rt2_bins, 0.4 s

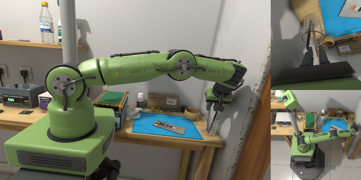R 582 282 896, 13 58 -80, -99 16 -4, 22. Camera 236 -391 1151, -5 96 -29, 99 8 7

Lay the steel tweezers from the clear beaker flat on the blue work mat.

0 129 132 114 128 128 128 195
